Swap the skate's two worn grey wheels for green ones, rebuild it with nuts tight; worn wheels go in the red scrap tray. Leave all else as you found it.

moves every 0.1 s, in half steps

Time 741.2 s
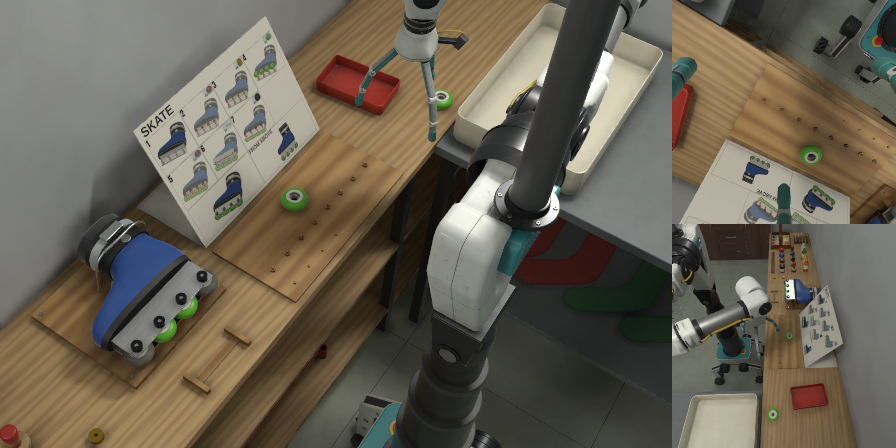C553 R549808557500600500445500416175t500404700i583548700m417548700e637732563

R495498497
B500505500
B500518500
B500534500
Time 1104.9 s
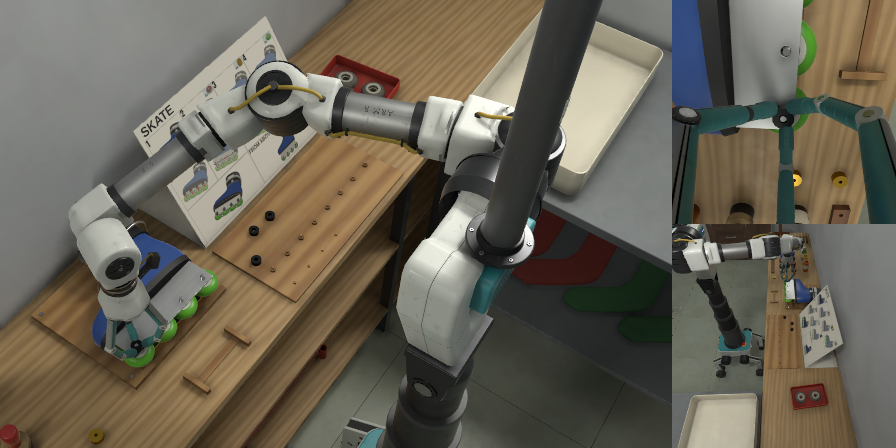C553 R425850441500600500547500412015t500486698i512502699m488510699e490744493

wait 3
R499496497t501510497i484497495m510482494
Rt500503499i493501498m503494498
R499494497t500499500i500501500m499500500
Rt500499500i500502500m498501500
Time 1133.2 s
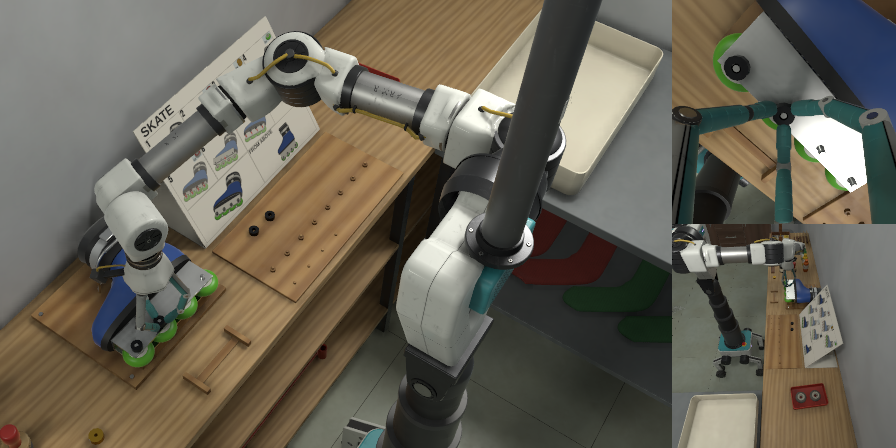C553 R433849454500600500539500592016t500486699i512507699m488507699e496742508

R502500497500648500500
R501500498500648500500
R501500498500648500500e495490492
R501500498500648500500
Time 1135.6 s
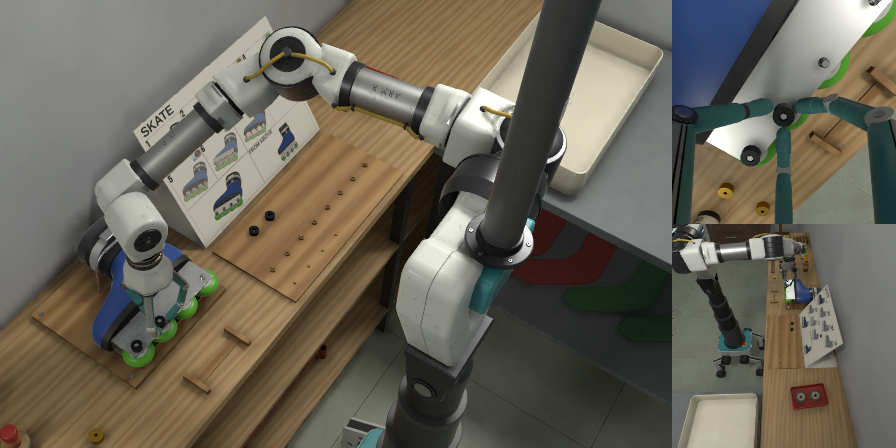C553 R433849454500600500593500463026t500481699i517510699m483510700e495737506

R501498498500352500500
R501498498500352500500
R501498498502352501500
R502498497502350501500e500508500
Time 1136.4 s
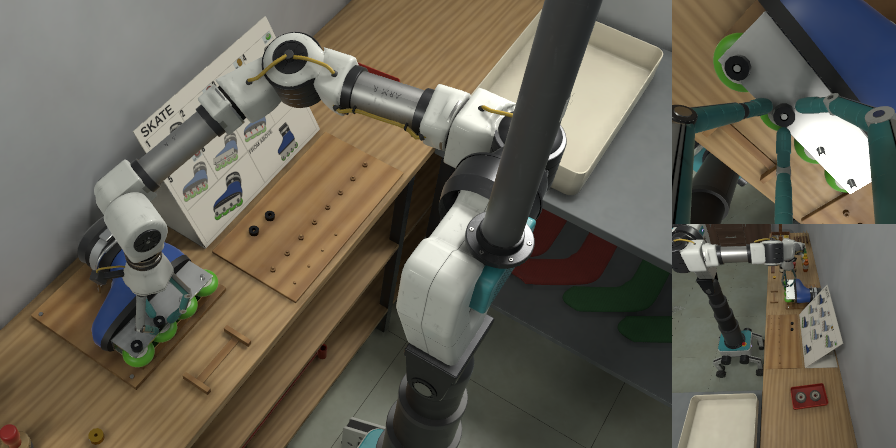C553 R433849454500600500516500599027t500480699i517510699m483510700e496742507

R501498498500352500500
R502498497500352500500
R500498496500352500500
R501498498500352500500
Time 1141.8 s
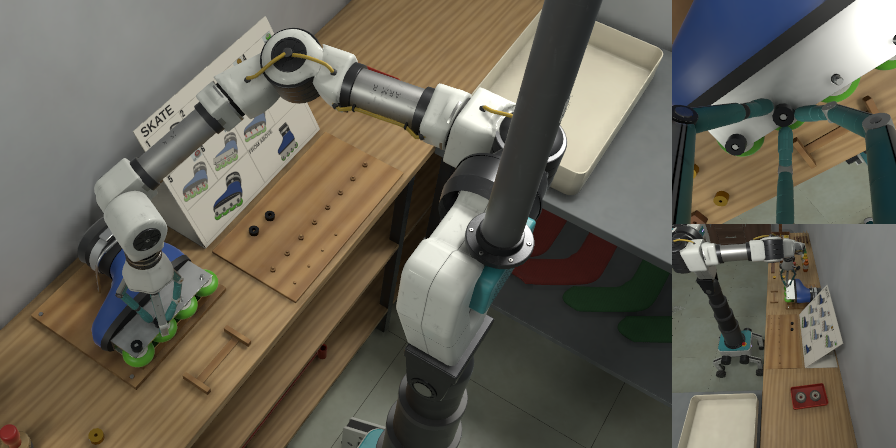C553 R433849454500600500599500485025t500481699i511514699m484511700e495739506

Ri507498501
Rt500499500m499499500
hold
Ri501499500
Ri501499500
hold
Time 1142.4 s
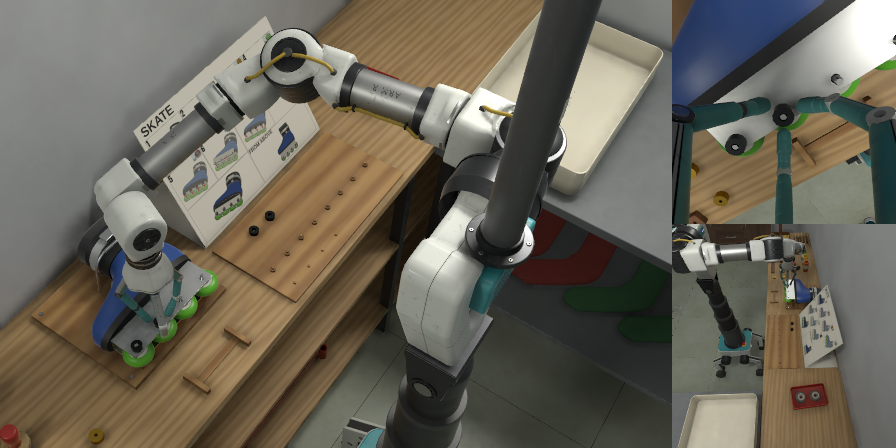C553 R433849454500600500599500485030t500479699i518511700m482511700e495739506

hold
R500498496502488501500
R500500496502476501500
R500500496500468500500
R500500496500470500500
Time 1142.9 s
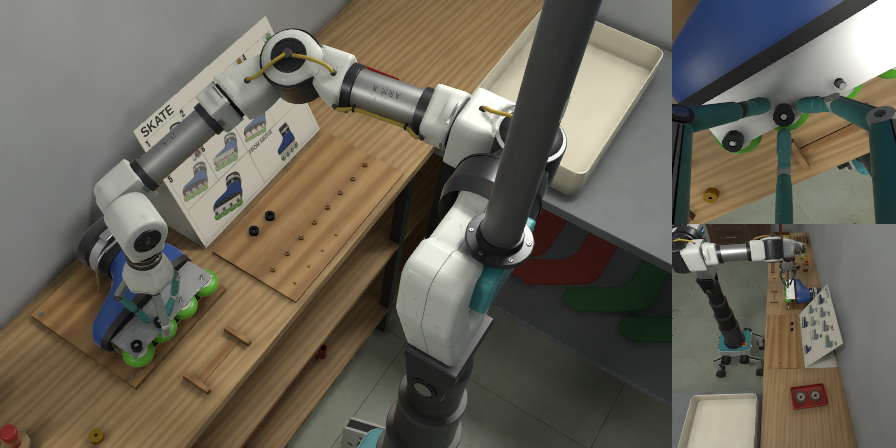C553 R433849454500600500600500496030t500479699i518510700m482511700e495739506

R499498497500480500500
hold
hold
Rt500503500i497498500m503498500
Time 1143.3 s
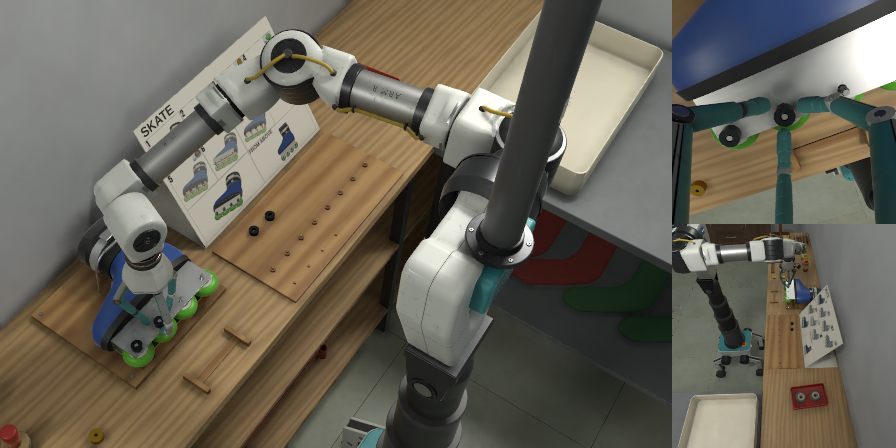C553 R433849454500600500600500505030t500479699i518510700m482511700e495739506

Rt500505500i495497500m505497500
Rt500505500m505497500
Rt500505500i495497500m505497500
Rt500505500i499500500m505497500
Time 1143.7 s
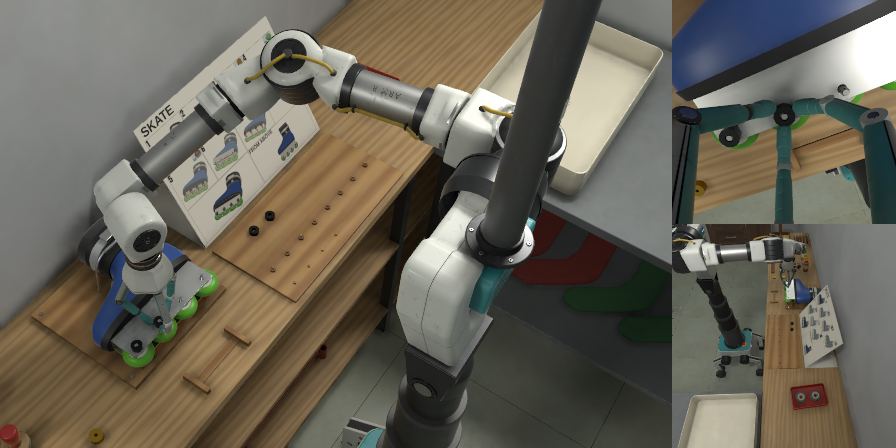C553 R433849454500600500600500505018t500485700i514508700m487508701e495739506

Rt500501500i498499499m503498499
Rt500506498i490494496m510494496
Rt500511495i483490493m516491492
Rm516491493
Ri484492494
hold
Rt500510497
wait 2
R502500497500516500500
R502500497500532500500
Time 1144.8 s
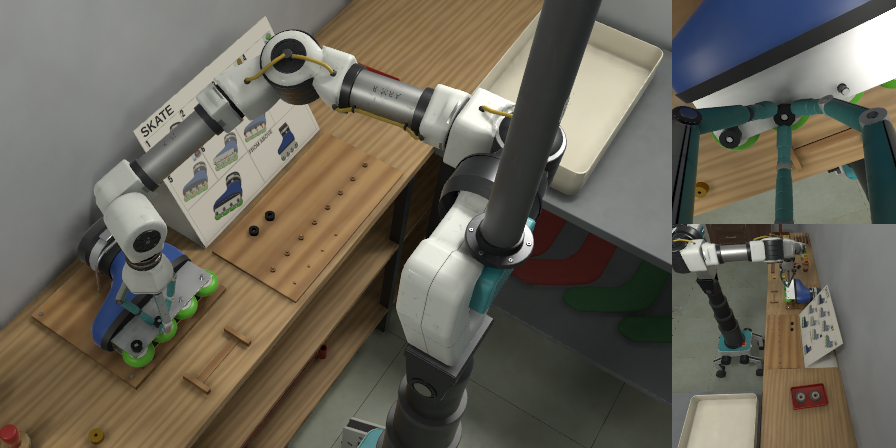C553 R433849454500600500600500500016t500486699i513506699m488507699e495740506

R502500497500544500500
R501500498500546500500i483495494m515490494
R501500498500538500500
R501500498500530500500t500511496i480497493m514487493
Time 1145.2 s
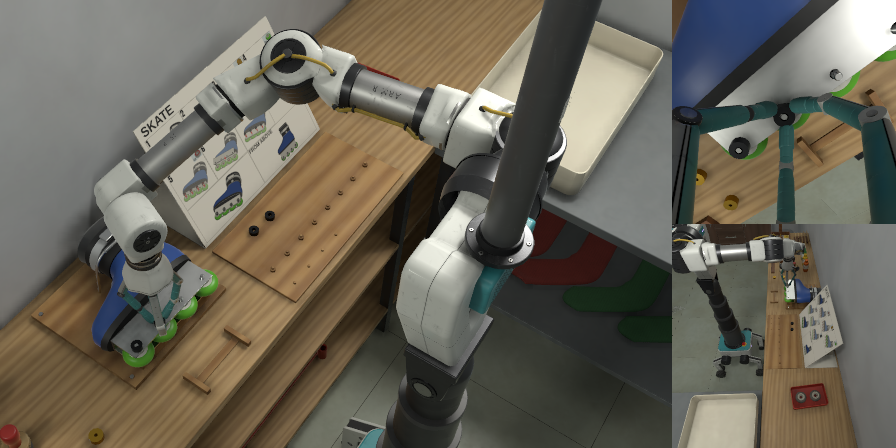C553 R433850454500600500597500475016t500486699i514505699m489509699e495739506

R501500498500524500500t500513496i478496493m516485493
R501498498502522501500t500515495i476495491m517483491
R499498497502522501500i476494491m517482491
R501498498500522500500i478490491
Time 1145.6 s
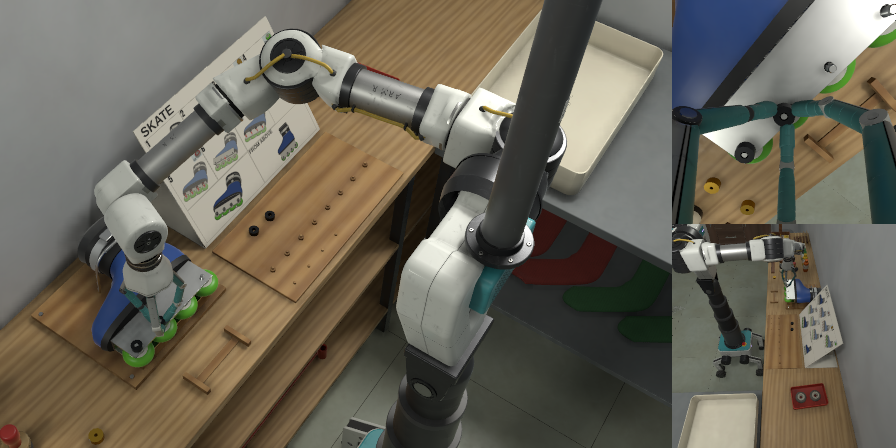C553 R433850454500600500593500463015t500486699i512508699m491509699e495739506

R501498498500522500500m516481491
R501498498500522500500
R501498498500518500500m515480492
R501498498500512500500
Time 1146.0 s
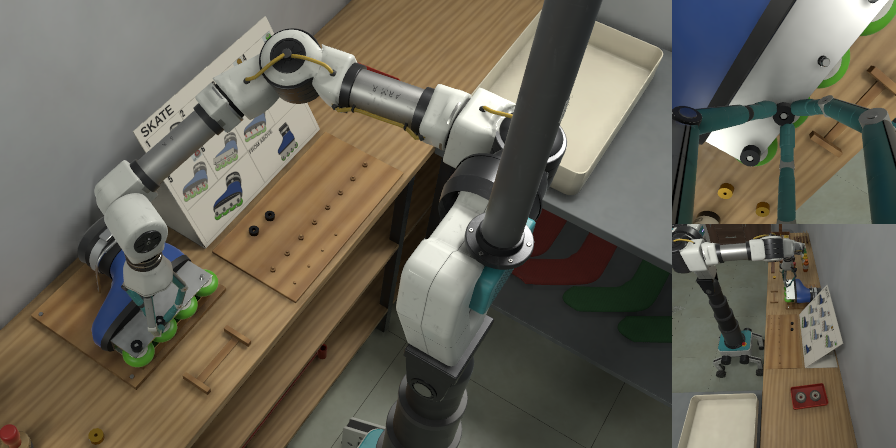C553 R433850454500600500588500452015t500485699i513507699m491509699e495739506

R500498500500508500500i477492492m513479492
R500500500500508500500
R500498500500508500500
R500500500502508501500i477492491m513478491
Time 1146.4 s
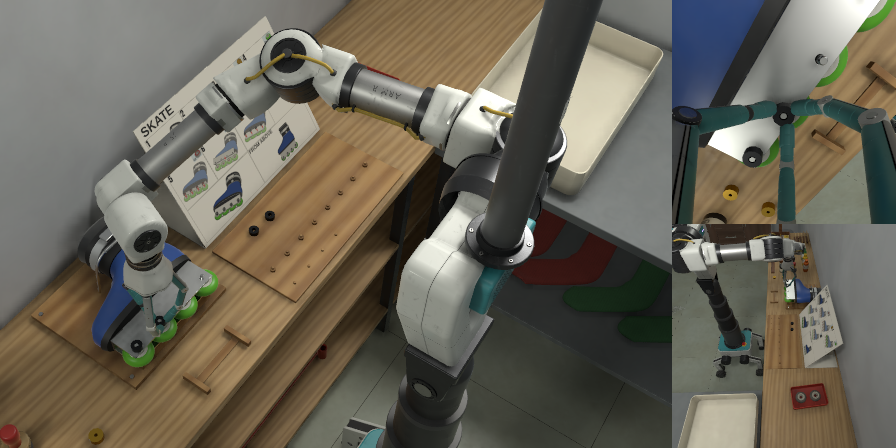C553 R433850454500600500586500449015t500485699i512507699m491509699e495739506

R500500500502508501500
R499500497502508501500m512477491
R498498499500508500500
R500498500500508500500
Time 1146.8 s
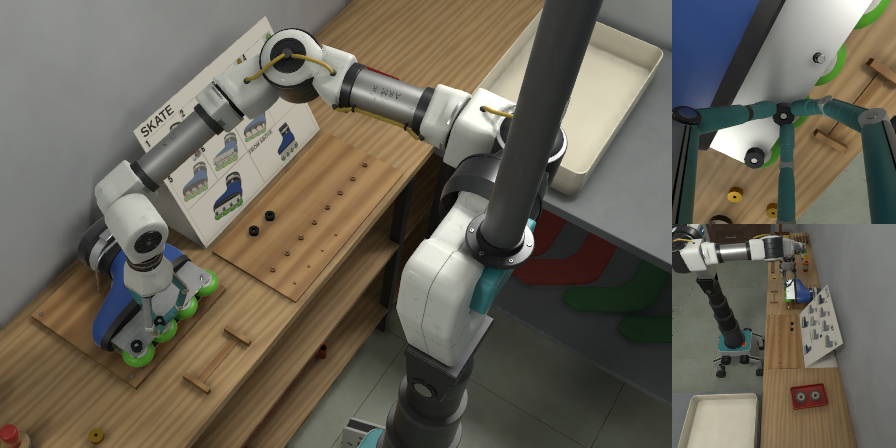C553 R433850454500600500584500445015t500485699i512506699m491509699e495738506

R500500500500510500500i478493491m512476491
R500500500500510500500
R500498500500508500500
R498498499500508500500
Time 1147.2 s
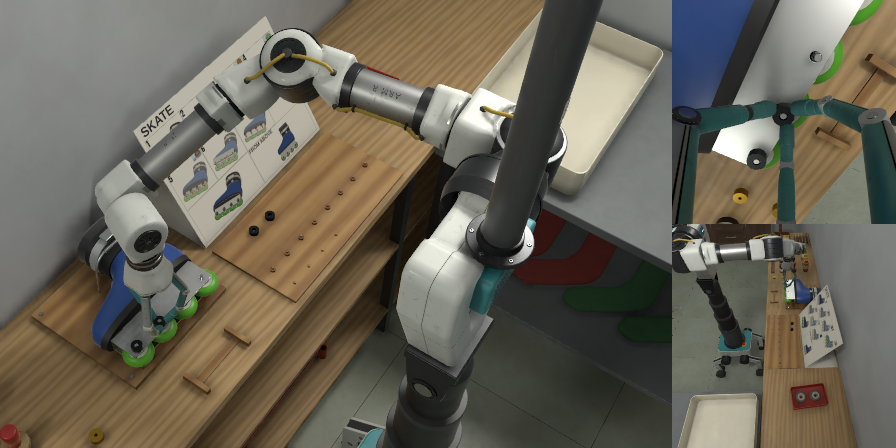C553 R433850454500600500581500441015t500485699i512506699m491509699e495738506

R498498499500508500500
R498498499502508501500
R500498500502508501500
R500498500502508501500
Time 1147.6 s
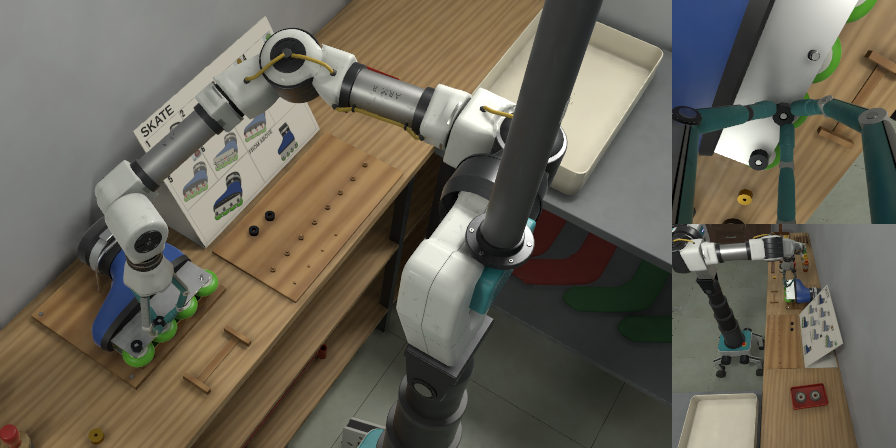C553 R433850454499600500579501438015t500485699i512506699m491509699e495738506

R500500500500510500500
R500500500500510500500
R500498500500510500500e496498495
R498498499500508500500
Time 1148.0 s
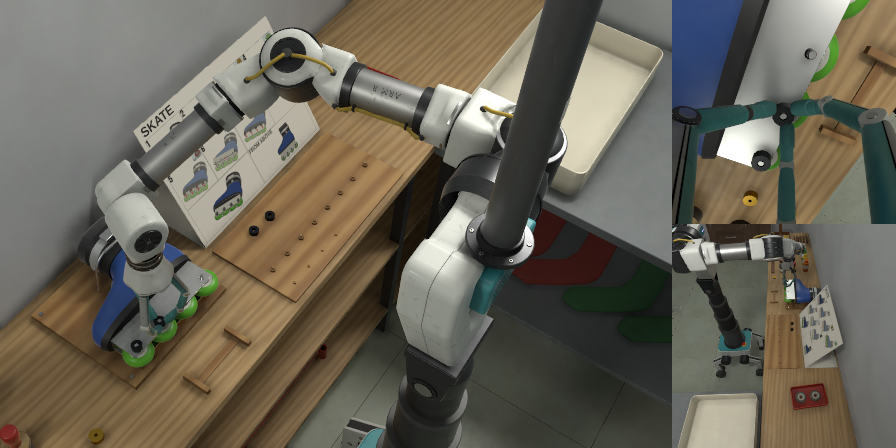C553 R433850454500600500576500435015t500485699i512506699m491509699e495738506

R498498499500508500500
R500500500500508500500
R500500500500514500500
R500498500500518500500
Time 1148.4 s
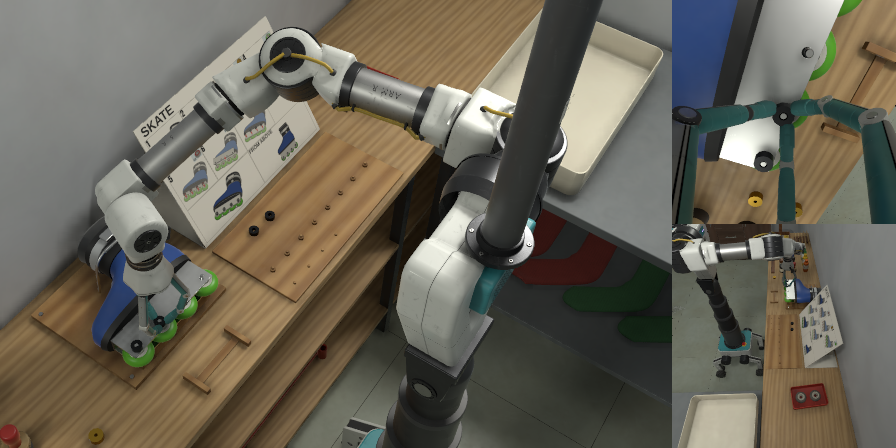C553 R433850454500600500572500431015t500485699i512506699m491509699e495737505

R500498500502522501500
R500498500502522501500t501517494i477494491
hold
R500500500500510500500
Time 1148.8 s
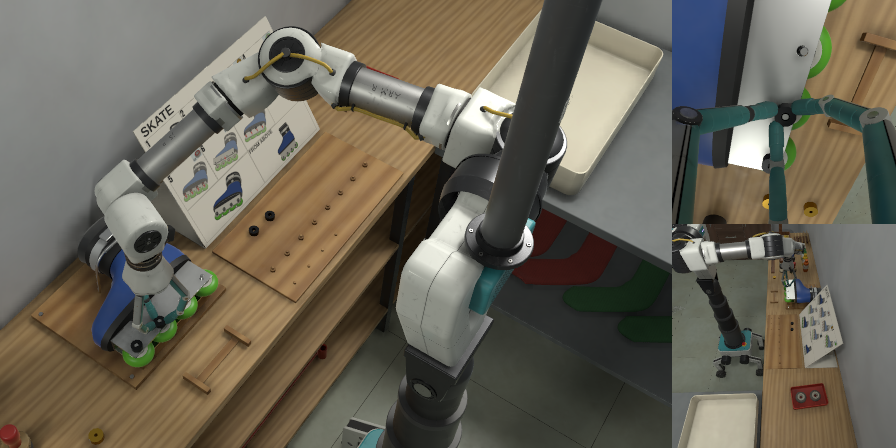C553 R433850455499600501564501423014t500489698i511509699m490490695e495737505

Rt501515495m517491493
Rt501510497i480488492m514507497
hold
Rt501508497i483487492
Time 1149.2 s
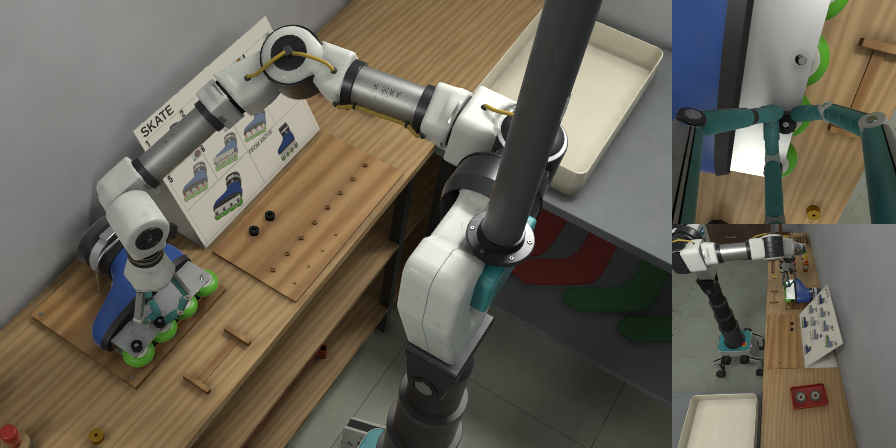C553 R433850456500600501563501422009t500492697i508509698m493489694e495737506

R499496483t500507497i487490494m511504497
Rt500502499i496497498m504501499
R499494483t500499500i500501500m499500500
Rt500499500i500501500m499501500
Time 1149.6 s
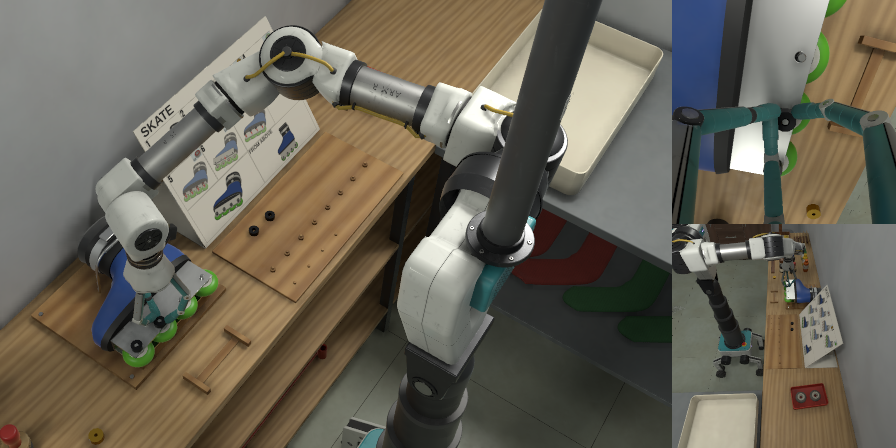C553 R433850455499600501563501422014t500489697i511510699m493488694e495737505

R498494487t500499500i500501500m498502501
Ri500501499m497503500
Rt500496500i503503500m493508502
Rt500489501i509504500m485516504
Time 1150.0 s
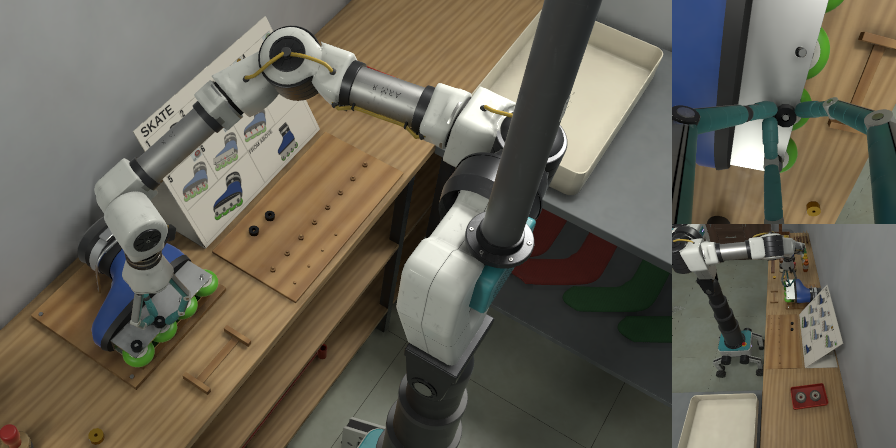C553 R433849454499600500563501422020t500484698i514512699m487493695e495737505

Rt500487501i510503500m482519505
Rt500493501i506500500m492517503
Rt500499501i501498500m501508501
hold
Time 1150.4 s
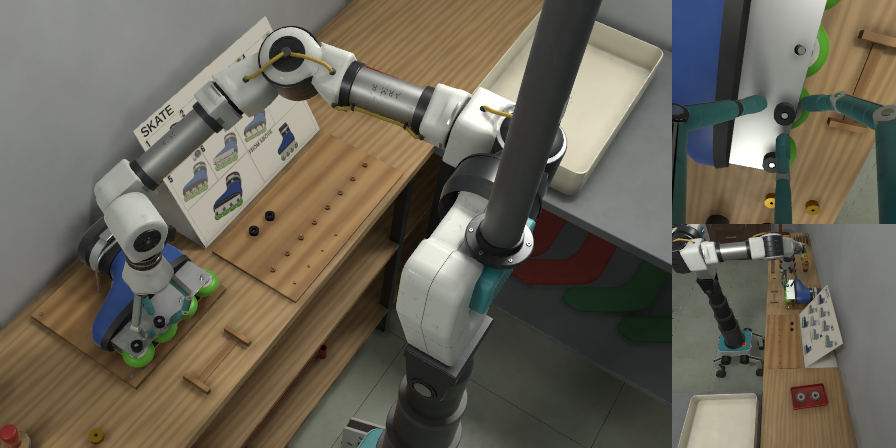C553 R433849454499600500563500422038t500475699i522513699m477512699e495737505

hold
Rm501500500
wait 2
R502484497500498500500
R503468499500494500500t500501500i499499500m501500500
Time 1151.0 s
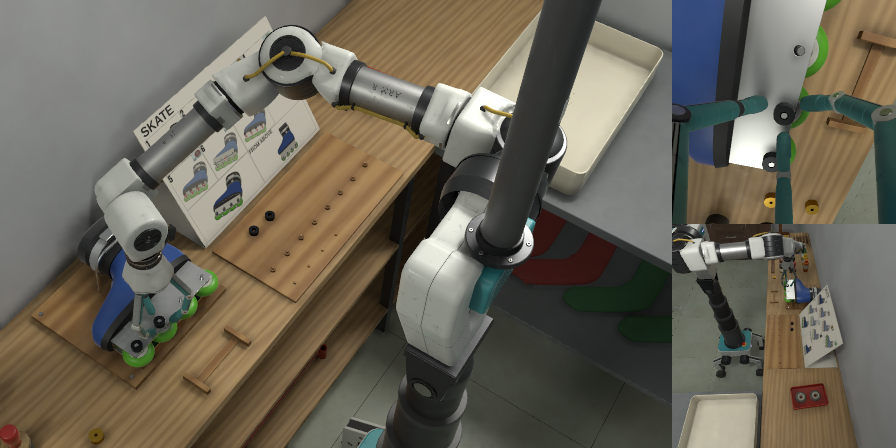C553 R433848454499600500564500423037t500475700i521512699m478512699e495736505

R508456510500482500500t500505499i495497499m505497499
R518458525501466498500t500501500i499500500m501500500
R536472557501446498500
R553486586500430500500i502501501
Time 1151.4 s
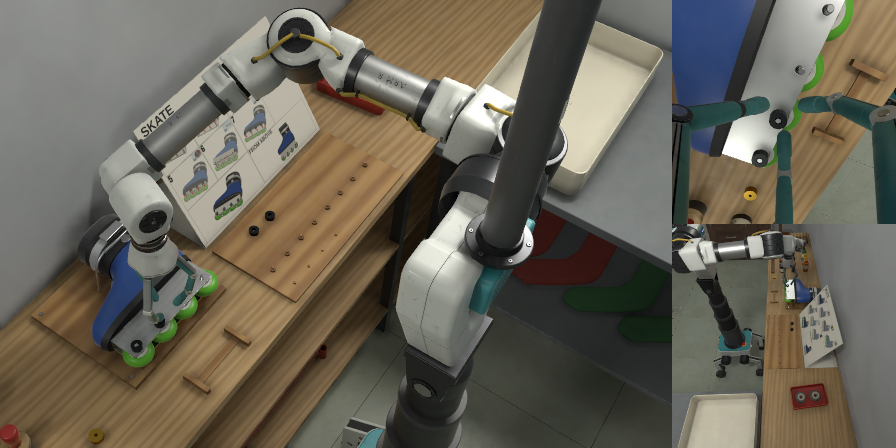C553 R437842460500600500579500439033t500477699i519512699m480512699e498732510

R567494610500420500500
R575498620500416500500
R576498623501412498500e586488594
R576498623503412499500
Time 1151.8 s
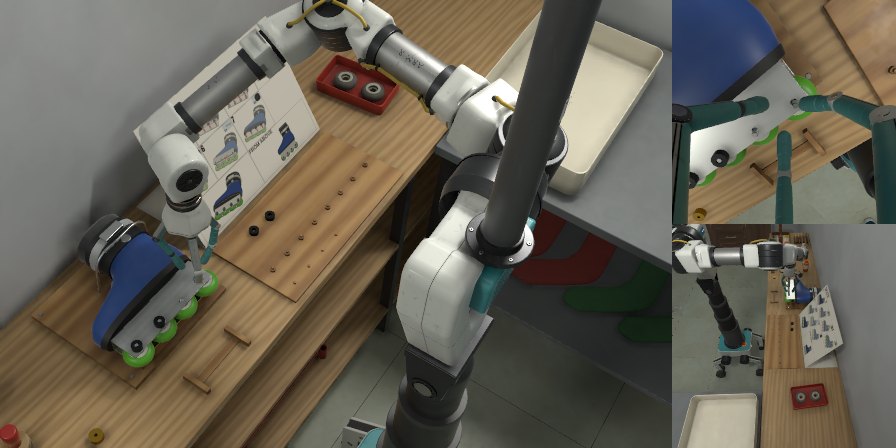C553 R449842482499600500599501486034t500477700i520512699m480512699e511730528

R574498622503412499500
R574498622501412498500
R576500623501410498500
R574502622501408498500
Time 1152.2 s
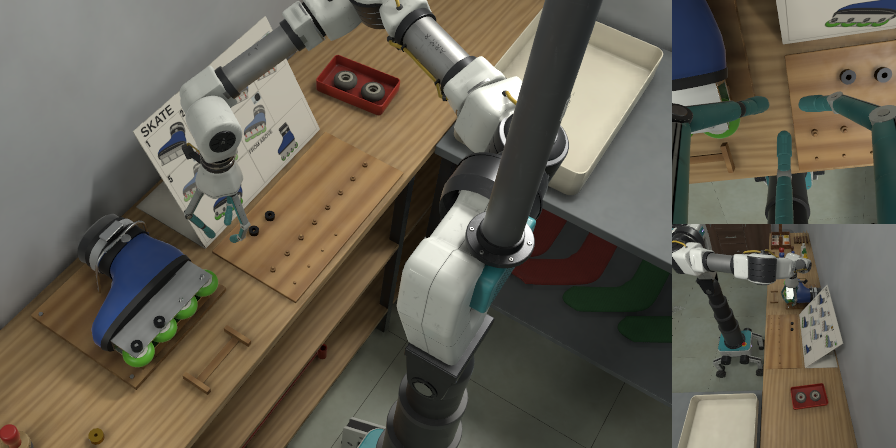C553 R462842503499600500592501538034t500477700i520512699m480512699e529729542

R571522615501402498500
R563544601501398498500e578530540
R544574571503402499500e544540524
R524590538502414501500e512550507
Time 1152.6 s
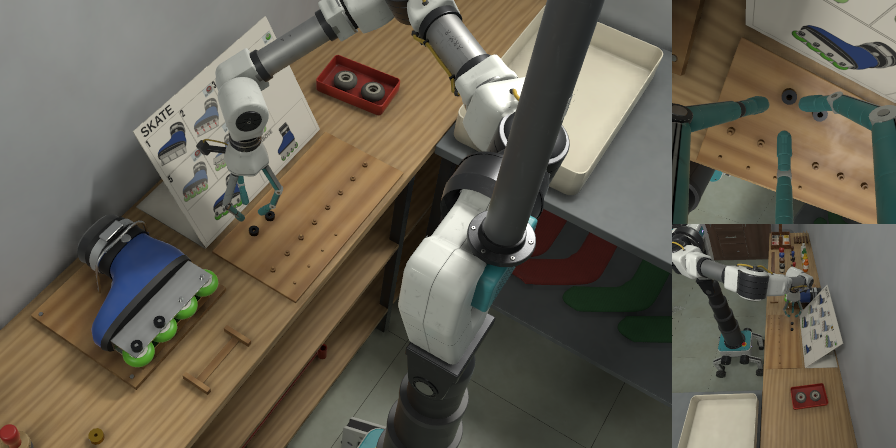C553 R471851520499600500556500583034t500477700i520512699m480512699e543733550

R510584511502434501500
R502562501500456500500
R499534497500476500500
hold
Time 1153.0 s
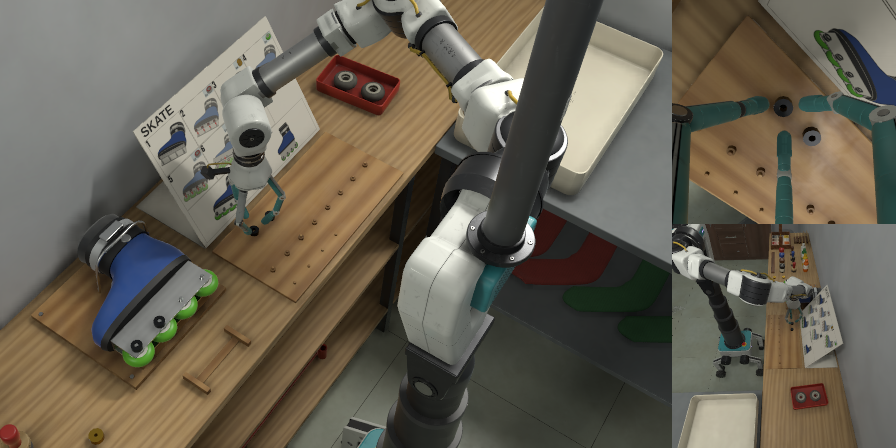C553 R472862521500600500533500595034t500477700i520512699m480512699e542741550

hold
R502498497502500501500
hold
hold
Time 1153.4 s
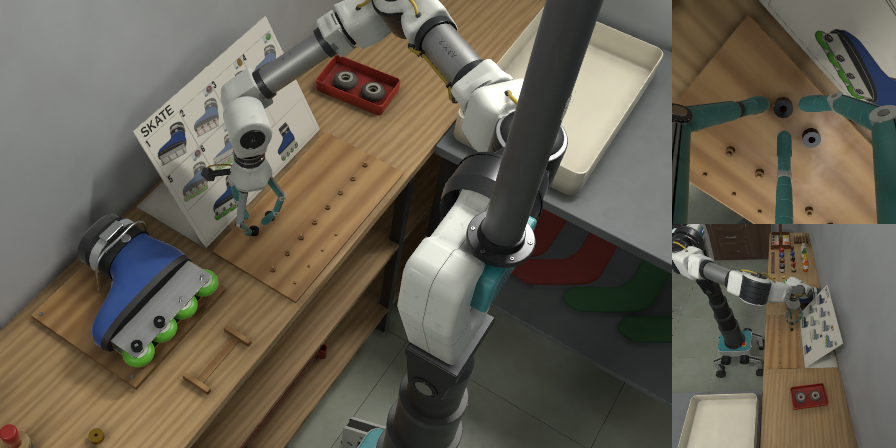C553 R472862521499600500532500595034t500477700i520512699m480512699e542741550

R501508498
R501518498
R502528497
R502528497
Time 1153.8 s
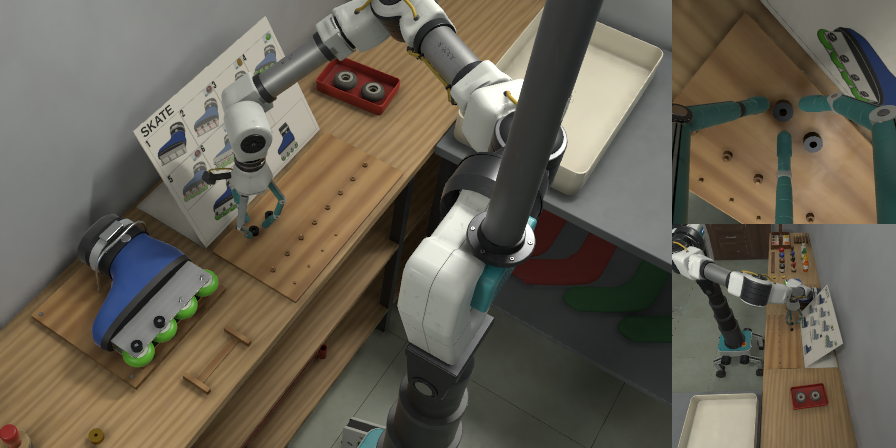C553 R472865521500600500532500595034t500477700i520512699m480512699e541742550

R500518496500500500500
hold
hold
Rt500503500i498499500m501499500
Rt500505500i496498500m503498500
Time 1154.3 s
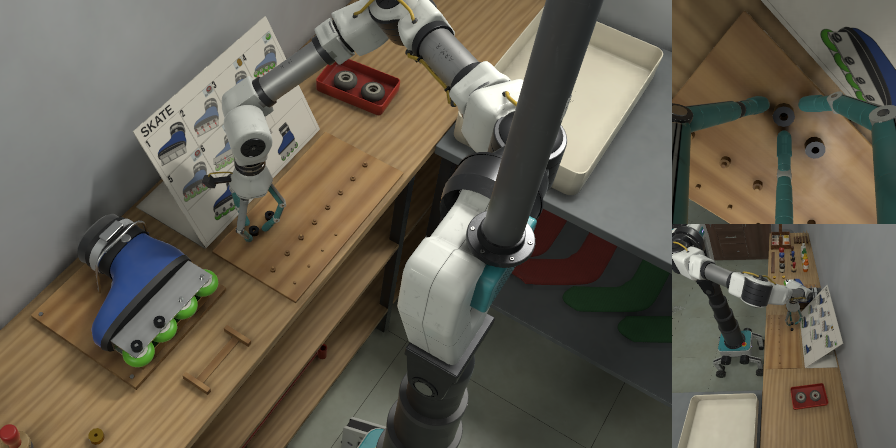C553 R472867521500600500532500595033t500477700i520511699m480512699e540744549

Rt500505500i496498500
Rt500505500i496498500m503498500
Rt500505500i496498500m503498500
Rt500505500i496498500m503498500
